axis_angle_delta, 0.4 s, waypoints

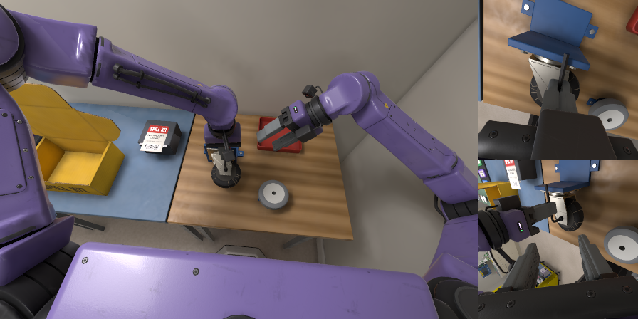R 422 -48 233, -12 70 -71, 12 -70 -71, 56. L 431 78 132, 0 1 -100, 13 -99 -1, 5. Base. Head 5 60. Camera 116 6 657, 49 4 -87, 9 -100 0

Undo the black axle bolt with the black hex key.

right position: 0.0 0.0 0.0
left position: -0.5 1.4 -0.1; rotation: 0.01 0.01 1.00 22.1; gripper: 0.0
base: 0.0 0.0 0.0
